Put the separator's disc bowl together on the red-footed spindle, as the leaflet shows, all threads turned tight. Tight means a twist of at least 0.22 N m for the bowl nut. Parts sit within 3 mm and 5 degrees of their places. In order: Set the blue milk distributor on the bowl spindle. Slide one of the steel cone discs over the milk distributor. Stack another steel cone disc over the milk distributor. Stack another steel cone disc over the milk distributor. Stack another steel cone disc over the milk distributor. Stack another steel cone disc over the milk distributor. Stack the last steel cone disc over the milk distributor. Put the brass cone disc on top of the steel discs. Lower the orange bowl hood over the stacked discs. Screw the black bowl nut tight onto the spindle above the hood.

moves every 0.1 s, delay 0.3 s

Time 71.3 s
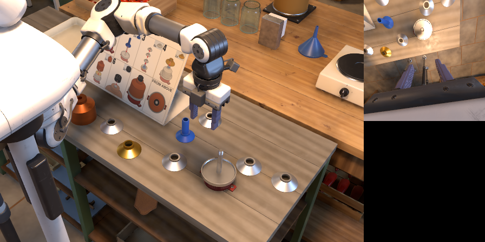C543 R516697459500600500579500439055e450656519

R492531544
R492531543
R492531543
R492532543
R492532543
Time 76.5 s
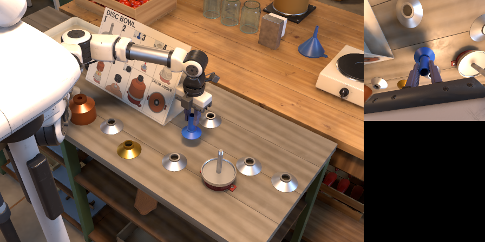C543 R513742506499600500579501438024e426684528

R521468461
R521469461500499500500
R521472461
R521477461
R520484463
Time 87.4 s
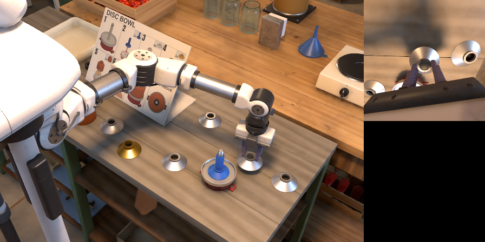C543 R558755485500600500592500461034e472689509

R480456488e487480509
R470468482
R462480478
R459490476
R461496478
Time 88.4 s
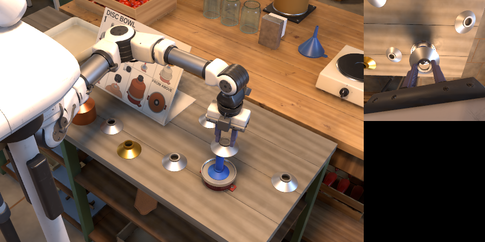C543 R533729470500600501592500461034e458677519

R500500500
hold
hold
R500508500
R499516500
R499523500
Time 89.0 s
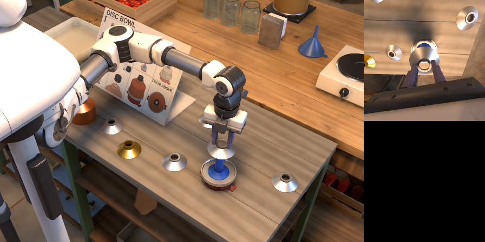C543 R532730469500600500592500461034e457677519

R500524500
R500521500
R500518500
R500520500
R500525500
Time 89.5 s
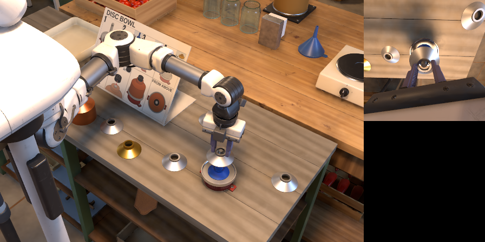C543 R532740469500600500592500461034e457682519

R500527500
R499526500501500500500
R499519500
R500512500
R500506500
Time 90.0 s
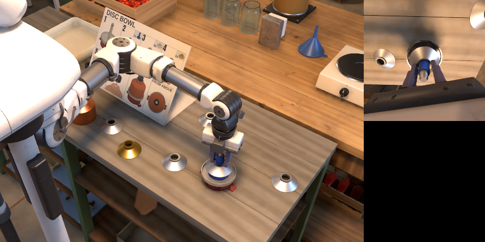C543 R532753470500600500592500461034e457688519

hold
hold
R500502500500500500524
hold
hold
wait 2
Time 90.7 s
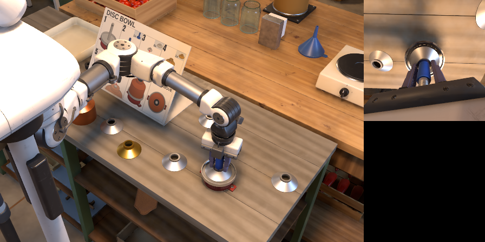C543 R532756470500600501592500461034e457689519

R500500500
R500495500e500501500
R500487500
R500475500
R499462501
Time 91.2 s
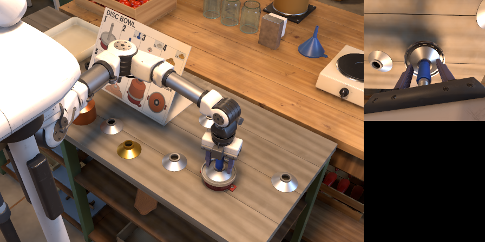C543 R532756469500600501592500461058e457689519

R493455504
R483455509
R471468515499500501500
R461489521e458499515
R456508524e450509515
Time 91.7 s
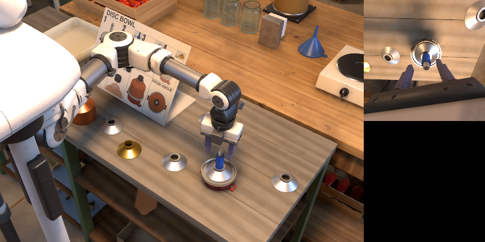C543 R528737471500600501592500461058e454680521

R456520524
R459529522
R463535520
R471541515
R479545510
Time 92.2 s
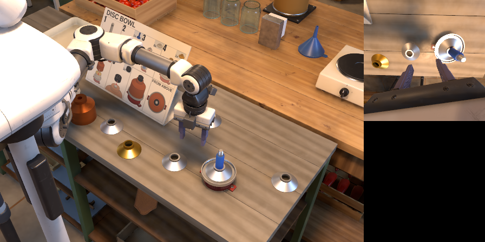C543 R507741483500600500592500461058e429683527

R488540506e486521498
R494529503
R498517501
R500508500
hold
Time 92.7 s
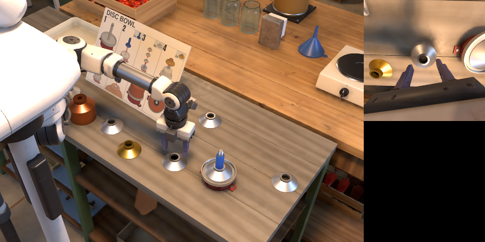C543 R498761488500600500592500461058e417693527

R500500500
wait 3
R500504501500500500490
R500508502
R500510501
R500508500
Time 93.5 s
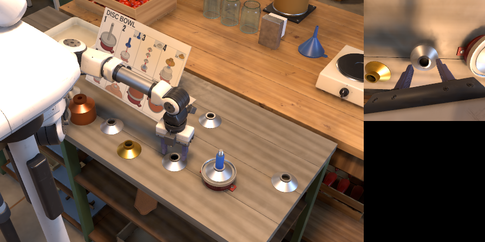C543 R497763488500600500592500461058e417694527

R500505500500500499500
hold
R500500500
R500500500500500500474
hold
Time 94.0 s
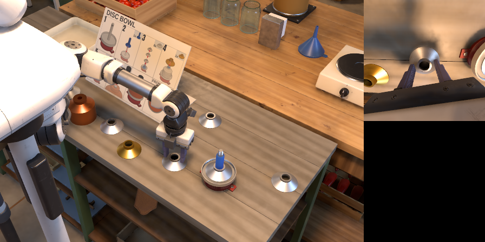C543 R497767489500600500592500461048e417695527

R500500500
hold
hold
hold
R500492500
R501482500
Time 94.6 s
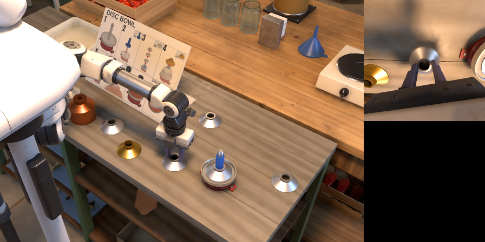C543 R498766489500600500592500461035e417695527

R504468499
R507459496e508483502
R514453493
R521453489
R529458484
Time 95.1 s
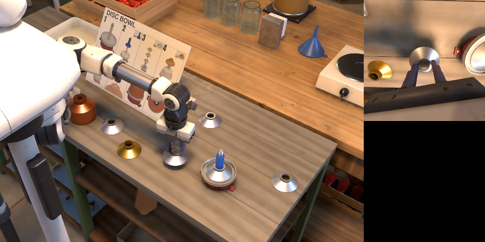C543 R499754488501600500592500461035e418689528

R535465480
R540472478
R543477477
R543482477
R539487478
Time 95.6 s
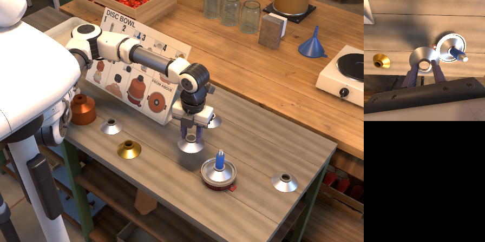C543 R514734479500600500592500461035e438679526

R529496484
R517504491
R507506496
R503503499
hold
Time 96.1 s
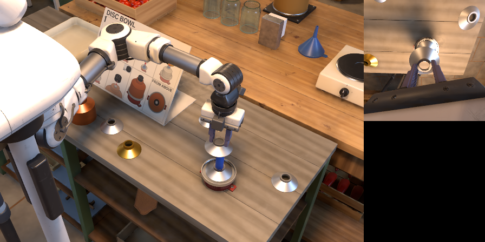C543 R531729470500600500592500461035e457676519

hold
hold
R500507500
R500514500
R499521500
R499524500
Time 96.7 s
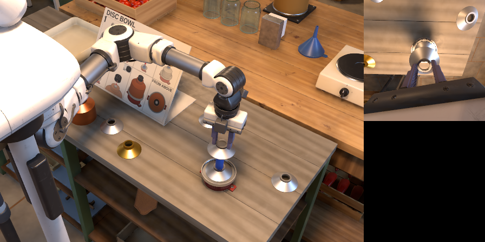C543 R532730469500600500592500461035e457677519

R500522501e500514499
R500517500e502512501
R500518500501500500500e501510499
R500521500
R500523500
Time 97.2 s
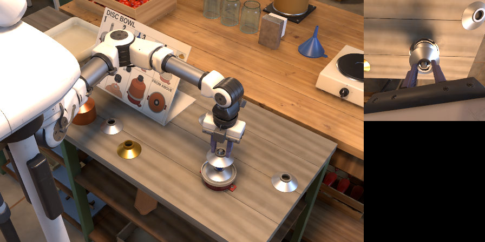C543 R532741470500600500592500461035e457683519

R500523500
R499518500
R500511500
R500505500
hold
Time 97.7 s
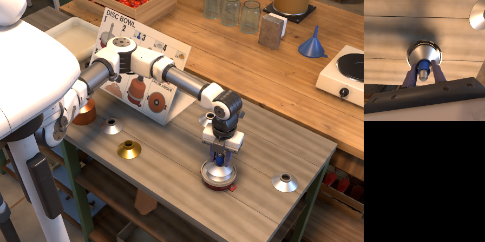C543 R532752470500600500592500461035e457688519

hold
R500502500500500500523
hold
hold
hold
hold
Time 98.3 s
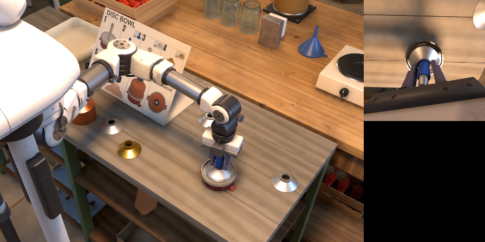C543 R532754470501600500592499461035e457689519

hold
R500495500
R500488500
R501476501
R504464502
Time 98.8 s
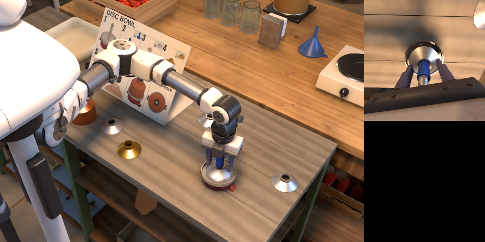C543 R532754470500600500592500461058e457688519

R513459505
R525463509
R536477513
R543497516
R548512514
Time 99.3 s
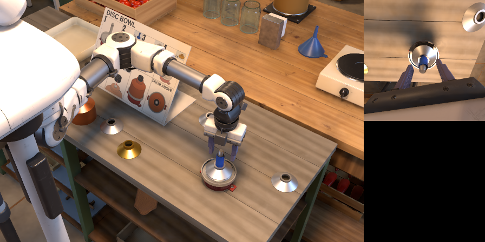C543 R536738471501600500592500461058e460679518

R550518509
R550518500
R550519493
R548521487
R545524483
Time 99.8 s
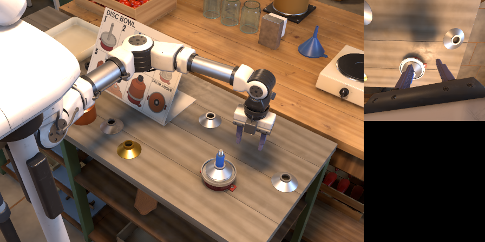C543 R559739477500600500592500461058e477681506

R538530483
R528537487
R517536493501500499500
R508529497
R502518499
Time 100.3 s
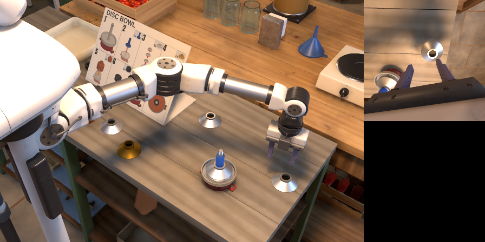C543 R582752470499600499592500461058e495688485

R500508500
R500503500
hold
hold
hold
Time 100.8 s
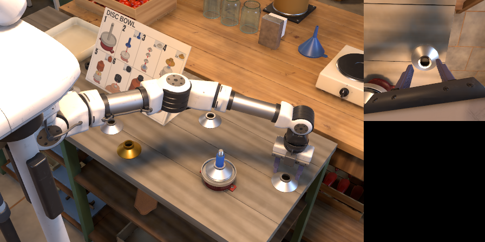C543 R585762468500600500592500461058e496692481

R501505500500500500490
R501510500
R501512499
R501510500
hold
hold
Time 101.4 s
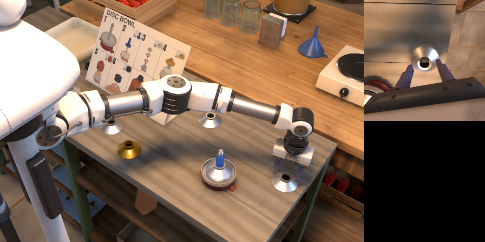C543 R585765468500600500592500461056e497693480

R500500500
R500500500500500500474
hold
hold
hold
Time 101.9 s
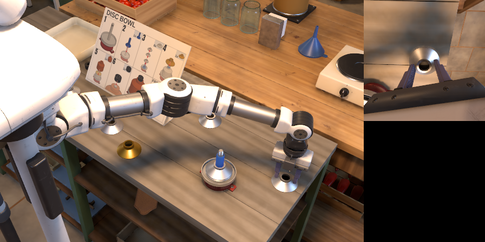C543 R585767468500600500592500461041e497694479

hold
hold
R499494500
R497485500
R489474500
R479466500e483487531
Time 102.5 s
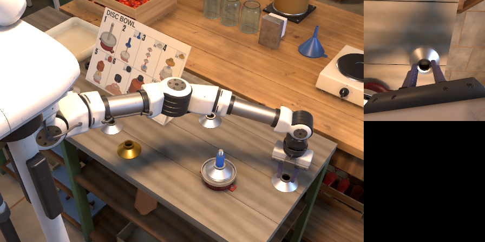C543 R585767468500600500592500461034e497694480

R469464501
R463465501
R459466501
R457468501
R456469501
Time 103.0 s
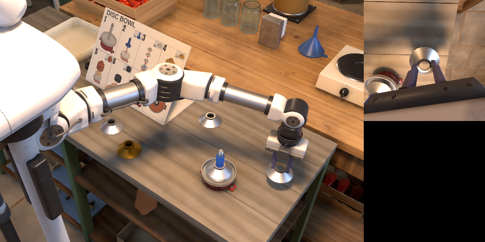C543 R575752468501600500592499461034e487686495

R455470500
R454470501
R454472500
R455478501499500502500
R458486501
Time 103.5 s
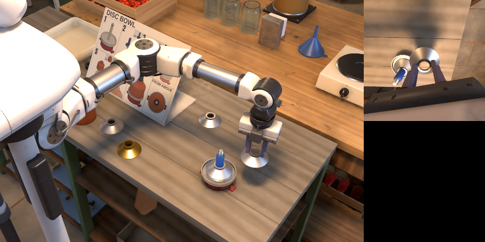C543 R553735469501600501592499460034e471678511

R470499501
R484508500
R494508499
R498503500
hold
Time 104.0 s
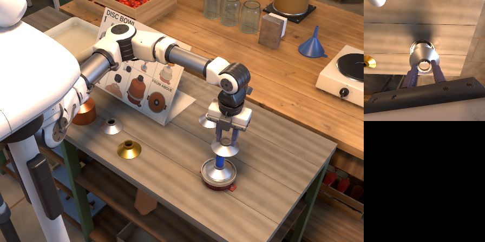C543 R533728470500600500592500460034e458676519

hold
R500509500
R500518500500500499500e499514501
R500525500e498516502
R500526500
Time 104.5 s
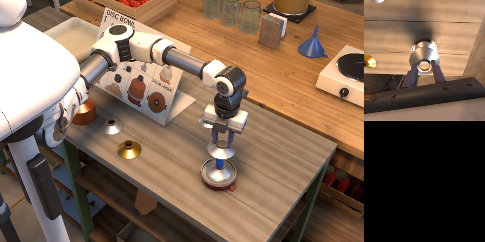C543 R532730470500600500592500461034e458677519

R500523501
R500519500
R500522500
R500525500
R500521500
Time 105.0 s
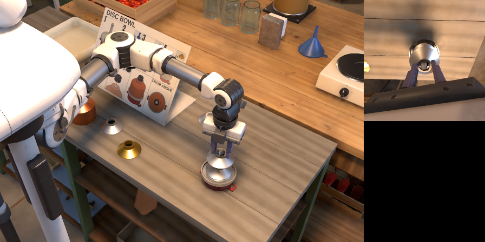C543 R532742470500600500592500461034e457683519

R500514500
hold
R500502500
hold
hold
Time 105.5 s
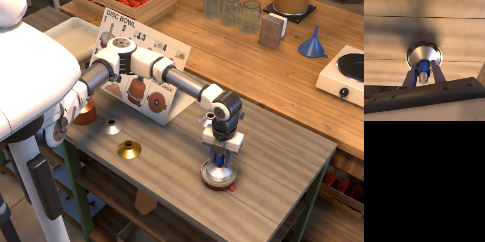C543 R532752470500600500592500461034e457687519

R500502500500500500524
hold
hold
hold
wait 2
R500495500
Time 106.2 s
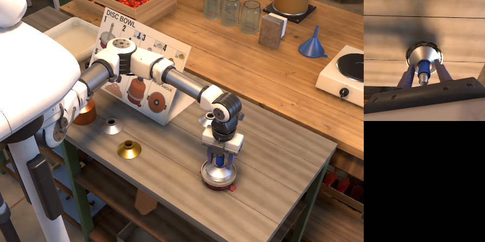C543 R532752470500600500592500461058e457688519

R500488500
R500479506
R500470515
R499472529
R498484542e480495508
